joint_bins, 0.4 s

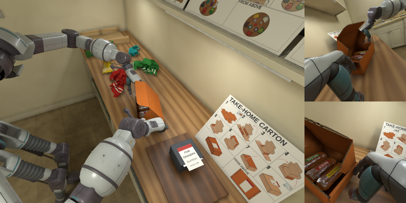R joints 79 55 -64 112 49 -53 56, 737 -162 914, 4 30 -95, 99 12 8, 46, tips 21 25 153, 30 92 154, 6 91 154. L joints 83 60 -71 104 106 -39 -28, 686 163 906, -4 -34 -94, -56 79 -26, 77, tips 21 -10 153, 30 -107 155, 6 -106 154. Torso joints 462. Base. Camera 594 -669 1659, 18 69 -70, 97 -23 2

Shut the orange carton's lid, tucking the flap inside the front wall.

134 115 128 114 136 120 122 100 128 128 128 128 128 128 128 128 128 126 141 123 145 104 147 161 163 128 128 128 129 129 128 128 128 128 128 128 128 128
